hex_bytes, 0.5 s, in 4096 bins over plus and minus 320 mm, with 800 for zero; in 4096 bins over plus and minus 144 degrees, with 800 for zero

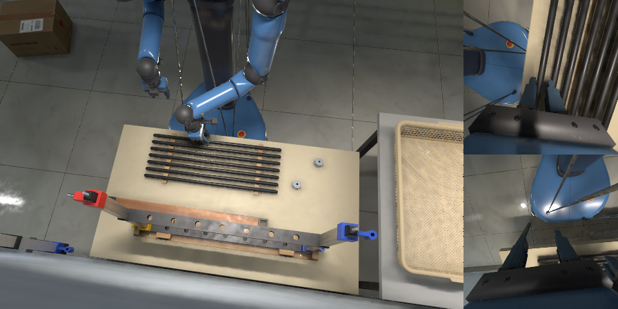R -331 1273 731, 1 100 7, 100 -1 -5, 54. L -136 1351 558, 28 96 -4, -14 0 -99, 22. Base. Camera 2010, -1 94 33, 100 2 0

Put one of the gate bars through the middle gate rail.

8008008008008008006D47BB8018D2800800800C54800800800
